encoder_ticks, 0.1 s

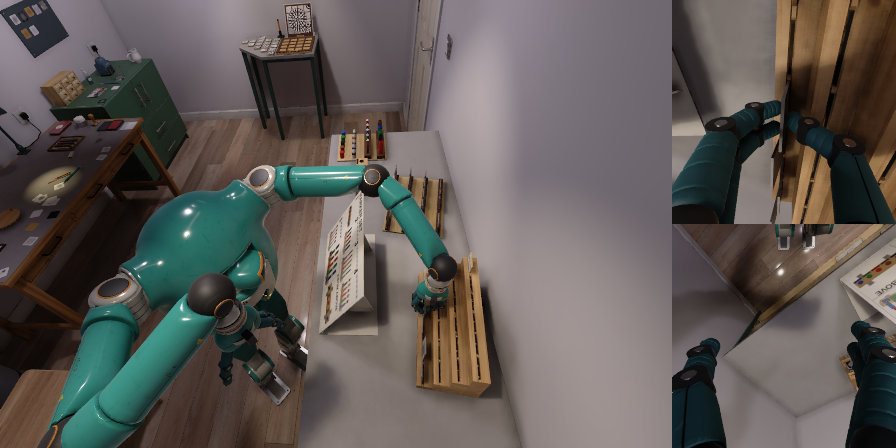R joints 104 57 -51 112 115 -110 -5, 352 -119 366, 0 0 -100, 0 100 0, 126, tips 0 -75 146, 12 74 147, -12 74 147. L joints 97 56 -109 65 -63 67 48, 558 319 74, -7 -3 -100, 88 46 -7, 2, tips 0 10 145, 12 -9 147, -12 -9 147. Torso joints 478. Base. Camera 686 -172 1041, -45 48 -76, 79 61 -8
3231,2696,1472,3322,3356,797,1993,126,0,-75,146,12,74,147,-12,74,147,3156,2688,809,2789,1336,2813,2593,2,0,10,145,12,-9,147,-12,-9,147,478,0,0,2048

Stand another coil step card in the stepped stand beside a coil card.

3232,2697,1472,3323,3357,797,1994,126,0,-75,146,12,74,147,-12,74,147,3165,2695,810,2797,1336,2820,2596,13,0,16,145,12,-16,147,-12,-15,147,478,0,0,2048
